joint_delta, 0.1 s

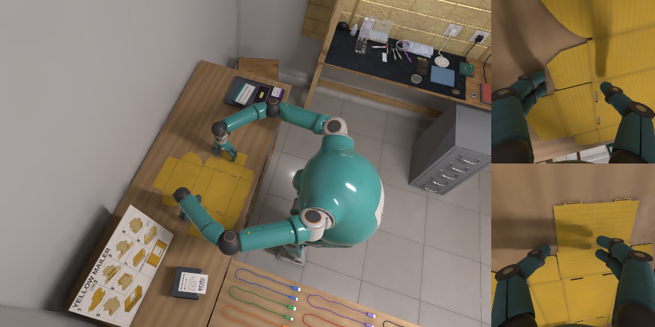R joints 97 37 -60 72 84 -98 -125, 561 -80 27, -13 2 -99, -99 2 13, 70, tips 0 -44 146, 12 43 147, -12 43 147. L joints 105 62 -87 72 105 -75 105, 605 253 24, -3 -11 -99, -28 -95 11, 83, tips 0 51 145, 12 -49 147, -12 -49 147. Torso joints 403. Base. Camera 244 689 1510, 12 -45 -88, -94 -33 4

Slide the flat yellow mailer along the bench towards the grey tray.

R497500499502498502501501t500500500 L498499500499499501500501t500500500i500499500m500500500
